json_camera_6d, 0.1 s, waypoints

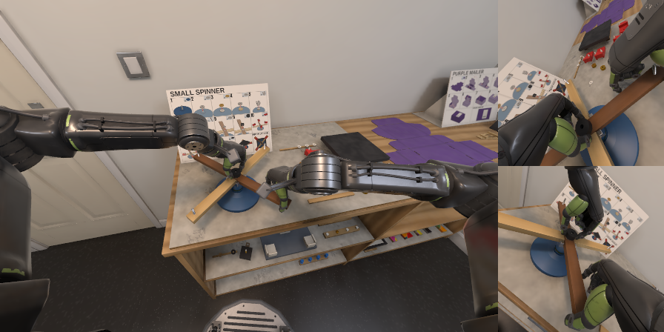R 79 91 505, -1 72 69, -33 -66 68, 50, tips 15 2 125, 15 91 126, 6 44 74, -10 40 66, -21 39 60. L -44 19 548, 0 72 69, -64 53 -56, 14, tips 16 -26 124, 17 -67 126, 7 -43 67, -10 -40 59, -21 -39 54. Base. Head 3 44. Camera 515, 0 -72 -69
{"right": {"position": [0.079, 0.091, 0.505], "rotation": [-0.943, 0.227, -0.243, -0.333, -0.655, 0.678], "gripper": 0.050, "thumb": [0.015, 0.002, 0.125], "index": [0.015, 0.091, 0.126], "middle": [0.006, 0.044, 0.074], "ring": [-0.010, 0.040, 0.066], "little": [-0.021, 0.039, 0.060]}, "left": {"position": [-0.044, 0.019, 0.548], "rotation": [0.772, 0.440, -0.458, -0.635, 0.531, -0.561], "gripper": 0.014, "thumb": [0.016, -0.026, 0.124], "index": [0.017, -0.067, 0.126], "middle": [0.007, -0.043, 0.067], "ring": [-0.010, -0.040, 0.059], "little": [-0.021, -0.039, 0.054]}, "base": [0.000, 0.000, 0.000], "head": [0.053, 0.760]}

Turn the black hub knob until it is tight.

{"right": {"position": [0.080, 0.091, 0.505], "rotation": [-0.945, 0.223, -0.241, -0.328, -0.651, 0.685], "gripper": 0.050, "thumb": [0.015, 0.002, 0.124], "index": [0.015, 0.092, 0.125], "middle": [0.006, 0.044, 0.075], "ring": [-0.010, 0.040, 0.066], "little": [-0.021, 0.039, 0.060]}, "left": {"position": [-0.044, 0.019, 0.548], "rotation": [0.531, 0.582, -0.616, -0.847, 0.369, -0.382], "gripper": 0.001, "thumb": [0.017, -0.048, 0.117], "index": [0.019, -0.043, 0.117], "middle": [0.007, -0.043, 0.066], "ring": [-0.010, -0.041, 0.057], "little": [-0.021, -0.040, 0.053]}, "base": [0.000, -0.001, 0.001], "head": [0.066, 0.760]}
